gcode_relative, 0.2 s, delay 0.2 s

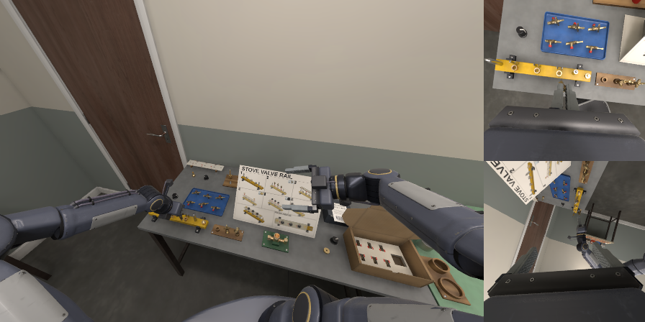R 355 -236 417, 54 72 -43, -84 40 -36, 110. L 530 164 165, 35 -17 -92, -41 -91 1, 5. Base. Head -13 39. Camera 55 -19 798, 76 -17 -62, -22 -97 0

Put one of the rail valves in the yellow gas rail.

T1 G91 G1 X0.0 Y0.5 Z0.1
T2 G91 G1 X29.4 Y21.5 Z-16.7 A-0.3 B-0.2 C-12.2 S0.0
